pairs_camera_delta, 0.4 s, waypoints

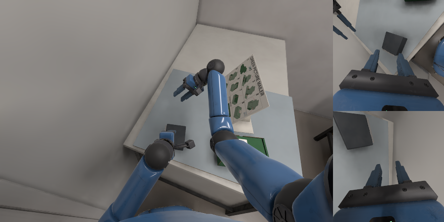R 66 -76 811, -64 48 60, -76 -47 -45, 40. L 25 119 673, 22 -5 97, 0 100 5, 50. Base. Camera 862, 0 -59 -80

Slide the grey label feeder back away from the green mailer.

R: position x=+4 y=+1 z=-2 rotation rx=+0.1 ry=-0.2 rz=+0.2 | L: position x=+4 y=+1 z=-1 rotation rx=+0.1 ry=-0.3 rz=+0.1 | base forward=-1 left=-1 turn_left=-0.2
